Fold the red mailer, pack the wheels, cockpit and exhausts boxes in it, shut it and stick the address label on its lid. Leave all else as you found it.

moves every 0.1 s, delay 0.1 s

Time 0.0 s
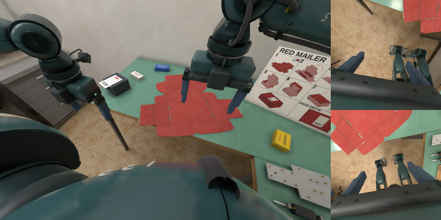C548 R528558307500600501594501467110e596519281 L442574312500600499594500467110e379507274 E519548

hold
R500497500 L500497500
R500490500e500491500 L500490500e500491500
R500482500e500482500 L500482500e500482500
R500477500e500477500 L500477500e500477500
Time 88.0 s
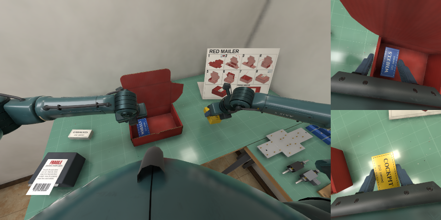C549 R556616346492590543598500517051e622553279 L463611335487590542596500529064e399554293 E495549

R448494496500496500500 L449500495e462491466
R448494496500497500500 L453500496
R448494497500497500500 L464500497
R447494497500497500500 L476500498
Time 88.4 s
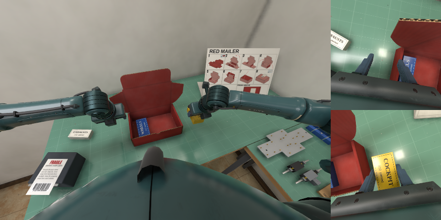C549 R534613345491590543598500522051e611557293 L442610333487590542596500529064e383550280 E495549

R448494496500497500500 L489500499
R447494496500496500500 L496500500
R448494496
R448494496500498501500
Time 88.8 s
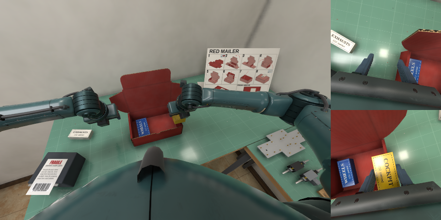C549 R512611344489590542596500527051e594561305 L438610333487590542596500529064e379549275 E495549

R451494496501498501500
R456495497501498500500
R466496498
R477497498500499500500
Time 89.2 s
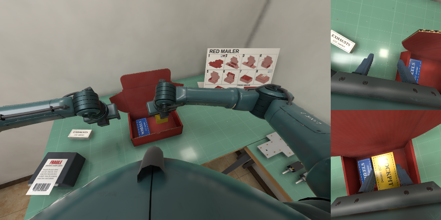C549 R492609342488590542596500529051e575562312 L438610333487590542596500529064e379549275 E495549

R489498499
hold
hold
R502509500
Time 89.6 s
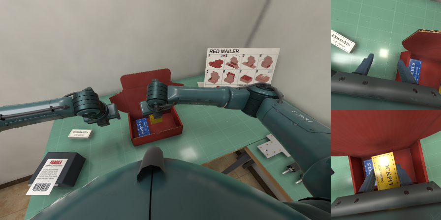C549 R488608342487590542596500529051e569562314 L438610333487590542596500529064e379549275 E495549

R502521500
R503535500
R502543500500501500500
R501542499
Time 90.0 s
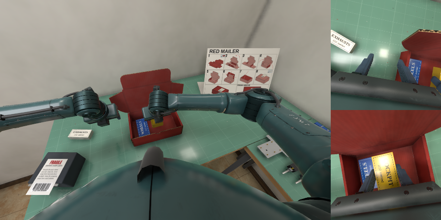C549 R489619342487590542596500529051e570565312 L438610333487590542596500529064e379549275 E495549

R500536499
R500524500e499513493
R500513500
R500505499
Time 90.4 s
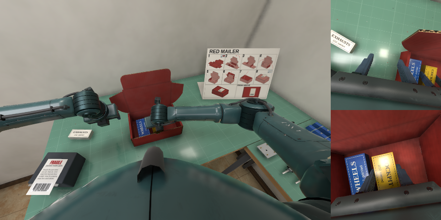C549 R489633342488590542596500528051e569572309 L438611333487590542596500529064e379549275 E495549

hold
hold
hold
R500500500500500500510 L499500500499503500506
R500500500500500500508 L496501499499506500500
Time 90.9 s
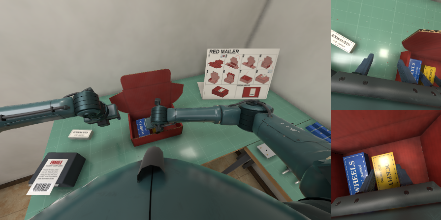C549 R489633342488590542596500528051e569573309 L438611333487590542596500529064e379549275 E495549

L493502499498511500500
R500499500 L490503498496515499500
R500497500 L488502499496517499500
R500493501 L488502498496518500500
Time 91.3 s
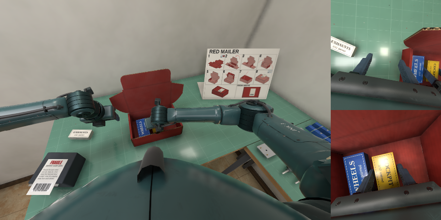C549 R489633342488590542596500529059e569573309 L436612332494591540599500515070e376548270 E495549

R500484500 L488503498495519500500
R500473500 L487503498495519501500
R501463501 L487503498496519501500
R503458501499502500500 L487503497496519501500
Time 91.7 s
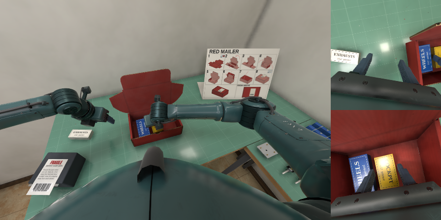C549 R489627342487590542596500529059e569570310 L430613331504594534599500488070e373546264 E495549

R508462502497505500500 L487503497495519501500
R514470503495508499500 L487503497495519502500
R520481505493512499500 L487503498496519502500
R525488507491515500500 L486503498496519502500
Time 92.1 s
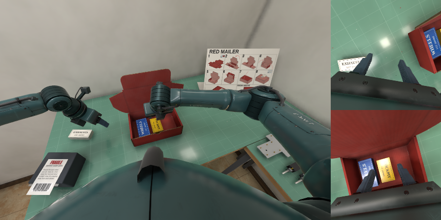C549 R493610343491592539598501520059e572562313 L424614330511596525590500457070e371545260 E495549

R527492507490516500500 L486503497496519503500
R528493506490516501500e513500497 L486503497496519503500e499495500
R527493506490517501500 L486503497497519503500
R528494506490517501500 L485503498497519504500
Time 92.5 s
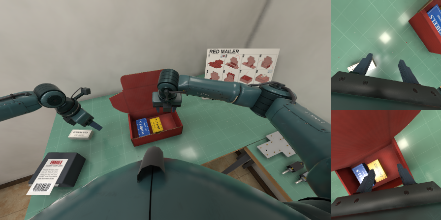C549 R504606345498596526600503497059e578561312 L418615329514598516575500434070e370543259 E495549

R527493507491517502500 L485503497497519504500
R526493507491517503500 L486503497497519504500
R526493506491516504500 L486503497497519504500
R526492506491516504500 L485503498497519504500
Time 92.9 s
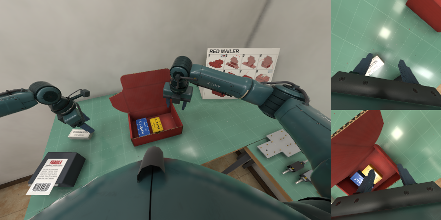C549 R514603348499599515597505474059e583560311 L413616328512599509557500418070e370543259 E495549

R526492507491517504500 L485503498498519504500
R525492507492517505500 L485503498499519505500
R525493507492517506500 L484503498499519505500
R525492507493516506500 L482503498498518505500
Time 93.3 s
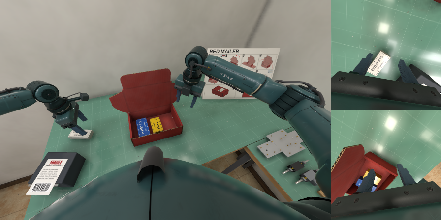C549 R527599351493600501585507449059e591559307 L406618327507600503528501404070e371543260 E495549

R526492507493516506500 L480504498499518504500
R527491508493516507500 L479504498499516504500
R529490509494516507500 L482503498500512504500
R530490510495514506500 L488502499500508503500
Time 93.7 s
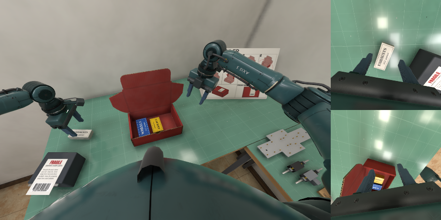C549 R536596353484599495572508431059e596558304 L399619326502600500506500400070e370543259 E495549

R525492508497510505500 L494501499500504501500
R518495506498507503500
R510498503
R503499501499501501500
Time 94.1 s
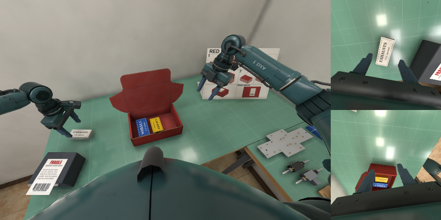C549 R547593357476597493559509420059e602557301 L395620326500600500499500400070e370543258 E495549

hold
R500500500500500500500
L500502501
L499509502500501500500
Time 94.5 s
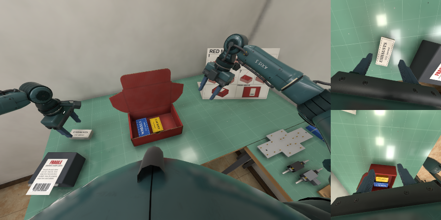C549 R548593357475596492559509419059e602557301 L395620326500600500499500400070e370543258 E495549

L498518502e503503507
L498527502500501500500e504505509
L498532502500501500500
L499528501
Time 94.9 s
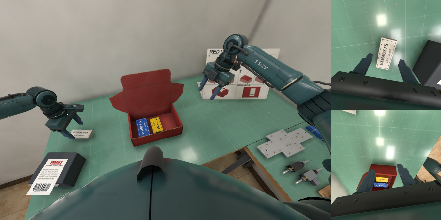C549 R548593357475597492559509419059e602557301 L395627327500600500497500400070e371545261 E495549

L499518500
L500509500
hold
hold
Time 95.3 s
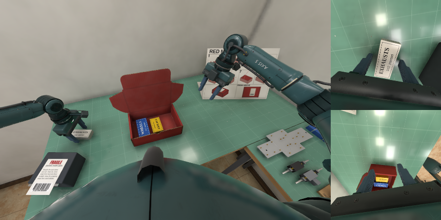C549 R548593357475597492559509419059e602557301 L394635327500600500497500400070e372548263 E495549

hold
L500500499500500500494
hold
L500500500500500500494
L500500500500500500494
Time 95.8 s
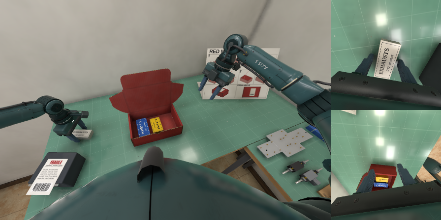C549 R548593357475597492559509419059e602557301 L394635327500600500497500400064e372548263 E495549

L500500500500500500494
L500500500500500500494
L499500500500500500494
L499500500500500500494
